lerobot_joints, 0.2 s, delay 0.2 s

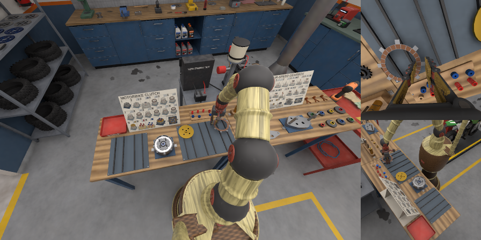R joints 22 24 38 87 0 31 1, 557 -207 39, 0 0 -100, 39 92 0, 25. Torso joints 321. Base. Camera 50 173 926, 55 -11 -83, -20 -98 0
{"j1.pos": 21.6, "j2.pos": 24.0, "j3.pos": 37.7, "j4.pos": 86.9, "j5.pos": 0.0, "j6.pos": 30.7, "j7.pos": 1.3, "grip.pos": 19, "t1.pos": 321.2, "forward.pos": 0.0, "left.pos": 0.0, "turn_left.pos": 0.0}

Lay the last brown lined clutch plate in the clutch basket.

{"j1.pos": 14.1, "j2.pos": 15.4, "j3.pos": 38.5, "j4.pos": 94.6, "j5.pos": 0.7, "j6.pos": 31.0, "j7.pos": 5.1, "grip.pos": 15, "t1.pos": 321.3, "forward.pos": 0.0, "left.pos": 0.0, "turn_left.pos": 0.0}
